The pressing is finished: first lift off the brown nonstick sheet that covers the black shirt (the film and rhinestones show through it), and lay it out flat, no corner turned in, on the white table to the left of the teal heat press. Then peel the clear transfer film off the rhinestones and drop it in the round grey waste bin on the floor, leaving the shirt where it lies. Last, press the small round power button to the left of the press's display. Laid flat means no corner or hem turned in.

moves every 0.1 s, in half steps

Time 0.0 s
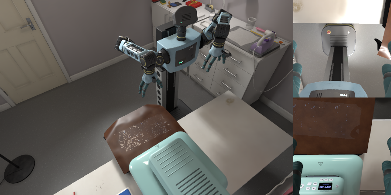C549 R490704449500600500584500554112t519434631i519566631m481566631r481434631e449665512 L587689480500600500415500447112t519566631i519434631m481434631r481566631e610652551

R500498504 L500500504t500499500i500501500m500501500r500499500
L496512494498500504500t500488500i500512500m500512500r500488500
L487532478494502508500
L477558457490502516500t500489500i500511500m500511500r500489500
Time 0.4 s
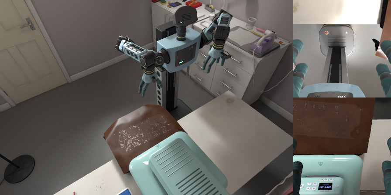C549 R490704450500600500584500554112t519434631i519566631m481566631r481434631e449665512 L585692478497600499415497447095t519555631i519444631m481444631r481556631e610653550

L469580443483504522500t500489500i500511500m500511500r500489500
L466594433481502526500t500489500i500511500m500511500r500489500
L462602431479502530500t500489500i500511500m500511500r500489500e527534469
L460604431477502531500t500489500i500511500m500511500r500489500e525538467
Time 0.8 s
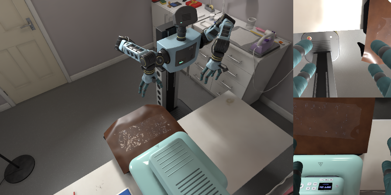C549 R490704450500600500584500554112t519434631i519566631m481566631r481434631e449665512 L580705467485598491416482449074t519544631i519454631m481454631r481546631e614658545

L458606431475500531500t500489500i500511500m500511500r500489500
L456606433475500533500t500489500i500511500m500511500r500489500
L451608437475500533500t500495500i500510500m500510500r500490500
L449610441475498535500t500496500i500505500m500505500r500495500
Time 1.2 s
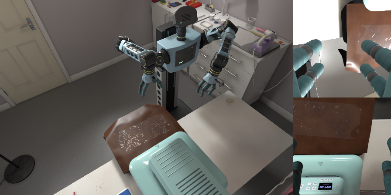C549 R490704450500600500584500554112t519434631i519566631m481566631r481434631e449665512 L572723455467592479421461453050t519532631i519466632m481466632r481534632e618666538

L447612445475496535500i500502499m500502499r500498499
L447612451473492535500t500493498i500507498m500507498r500493498
L447610459473486535500t500499500i500502500m500502500r500498500
L449608467473480535500t500501500
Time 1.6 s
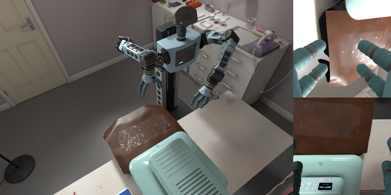C549 R490704450500600500584500554112t519434631i519566631m481566631r481434631e449665512 L561744445450578463434438458041t519528631i519471631m481471631r481529631e622678532

L451608477473476533500
L454608487473472531500i500499500m500499500r500501500
L458608497473470531500
L462606507475468529500
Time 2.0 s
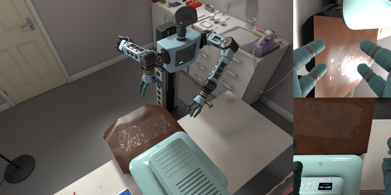C549 R490704450500600500584500554112t519434631i519566631m481566631r481434631e449665512 L553762441444562445454421459044t519530631i519470631m481470631r481530631e623689527

L470600515475466527500e477564475
L473594525477464523500e471562477
L479590532480460520500e472568481
L481586540482456516500e476580485
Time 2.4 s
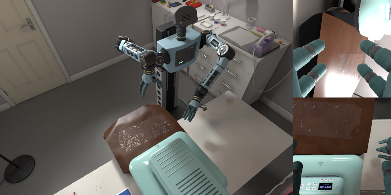C549 R490704450500600500584500554112t519434631i519566631m481566631r481434631e449665512 L549778444450546427474411462044t519530631i519470631m481470631r481530631e619700523

L481582546484456512500e484602492
L481572548488456508500e484606498
L483562548490460504500e482604504
L487544538494470502500e484578506
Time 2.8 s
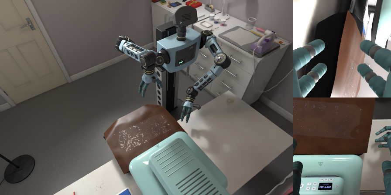C549 R490704450500600500584500553112t519434631i519566631m481566631r481434631e449665512 L546790451467538413487408464044t519530631i519470631m481470631r481530631e617716523

Le492548506
hold
hold
hold
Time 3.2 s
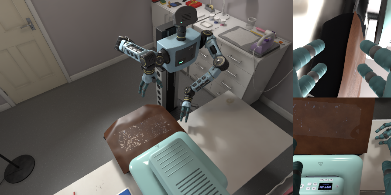C549 R490704450500600500584500554112t519434631i519566631m481566631r481434631e449665512 L545792453472537412489407464044t519530631i519470631m481470631r481530631e616722523

hold
hold
L500498504
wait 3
L484498492e488514500
L469500477e476530501
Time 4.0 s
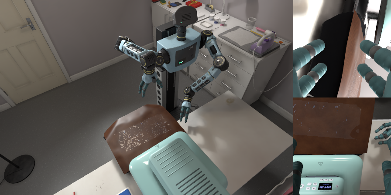C549 R490704450500600500584500554112t519434631i519566631m481566631r481434631e449665512 L544792452472537412489407464044t519530631i519470631m481470631r481530631e616723523

L457502469e468542503
L457504469e466544505
L470502479500498500500e476534505
hold
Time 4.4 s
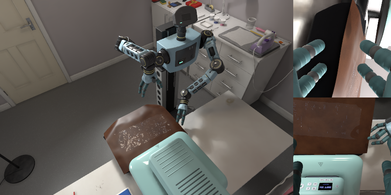C549 R490704450500600500584500554112t519434631i519566631m481566631r481434631e449665512 L538792447472538412489407464044t519530631i519470631m481470631r481530631e611729524

hold
L500498502
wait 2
Lt500495500i500505500m500505500r500495500
hold
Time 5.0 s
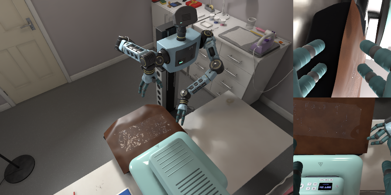C549 R490704450500600500584500554112t519434631i519566631m481566631r481434631e449665512 L537792447472538412489407464044t519530631i519470631m481470631r481530631e610730524

Lt500495500i500505500m500505500r500495500
Lt500495500i500505500m500505500r500495500
Lt500495500i500505500m500505500r500495500
Lt500495500i500505500m500505500r500495500
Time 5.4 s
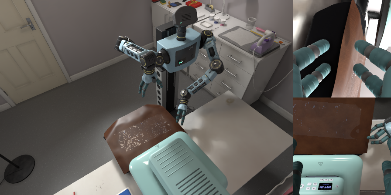C549 R490704450500600500584500554112t519434631i519566631m481566631r481434631e449665512 L537792447472538412489407464031t519523631i519476631m481476631r481524631e610730524

Lt500495500i500505500m500505500r500495500
Lt500495500i500505500m500505500r500495500
Lt500495500i500505500m500505500r500495500
Lt500495500i500505500m500505500r500495500
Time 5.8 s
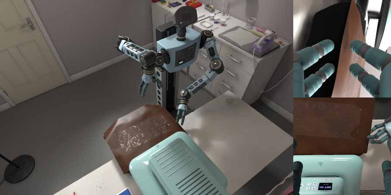C549 R490704450500600500584500554112t519434631i519566631m481566631r481434631e449665512 L537792447472538412489407464018t519516631i519483631m481483631r481518631e610730524

Lt500495500i500505500m500505500r500495500
Lt500495500i500505500m500505500r500495500
Lt500495500i500505500m500505500r500495500
Lt500495500i500505500m500505500r500495500
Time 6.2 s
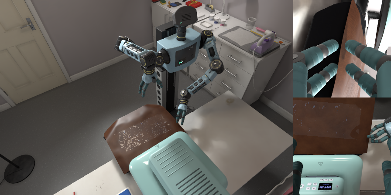C549 R490704450500600500584500554112t519434631i519566631m481566631r481434631e449665512 L537792447472538412489407464006t519510631i519488631m481488631r481512631e610730524

Lt500495500i500505500m500505500r500495500
Lt500495500i500505500m500505500r500495500
Lt500495500i500505500m500505500r500495500
Lt500494500i500505500m500505500r500495500
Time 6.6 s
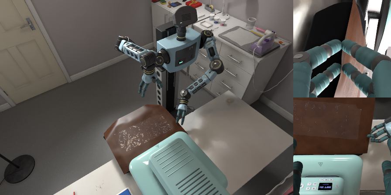C549 R490704450500600500584500554112t519434631i519566631m481566631r481434631e449665512 L537792447472538412489407464000t519506632i519492632m481492632r481508632e610730524

Li500506499m500506499r500494499
Li500508499m500507499r500493499
Lt500494497i500509496m500508496r500492496
Lt500486493i500520490m500519490r500481490
Lt500478487i500531480m500530481r500469481
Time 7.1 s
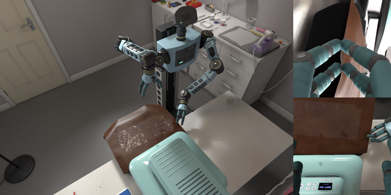C549 R490704450500600500584500554112t519434631i519566631m481566631r481434631e449665512 L537792447472538412489407464000t519504633i519492633m481493633r481508633e610730524

Lt500474483i500537473m500536474r500463474
hold
L500498502
hold
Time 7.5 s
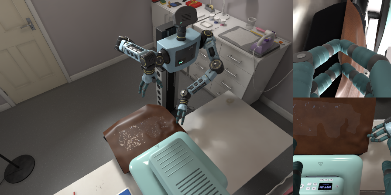C549 R490704450500600500584500554112t519434631i519566631m481566631r481434631e449665512 L537792447472538412489407464000t519502632i519493633m481495632r481506632e610730524

Lt500476484
hold
hold
hold
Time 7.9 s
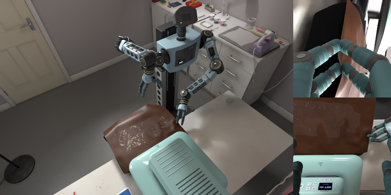C549 R490704450500600500584500554112t519434631i519566631m481566631r481434631e449665512 L537792447472538412489407464000t519502631i519493633m481495632r481506632e610730524

hold
hold
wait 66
L504496504
L520482506500494500500e522502505
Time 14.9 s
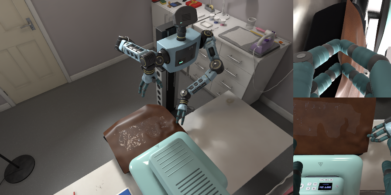C549 R490704450500600500584500554112t519434631i519566631m481566631r481434631e449665512 L537792447472538412489407464000t519502631i519493633m481495632r481506632e610730524

L540464509500488498500e546510513
L566448512502484498500e568504518
L586442512504482498500e576484516
L602450514506480498500e580470518
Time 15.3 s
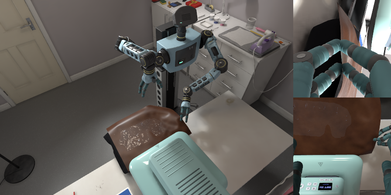C549 R490704450500600500584500554112t519434631i519566631m481566631r481434631e449665512 L547785448480539410491408462000t519502631i519493633m481495632r481506632e620730526

L612464515508480498500e578462520
L618480515510482498500
L620492513510486498500
L622500513510490498500
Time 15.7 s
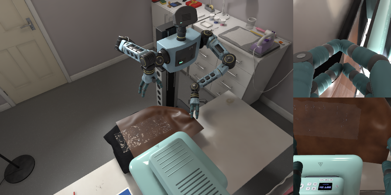C549 R490704450500600500584500554112t519434631i519566631m481566631r481434631e449665512 L566781450489544411494410456000t519502631i519493633m481495632r481506632e633724531

L624504515
L624504515506498500500
L624504515
L624502513504500500500
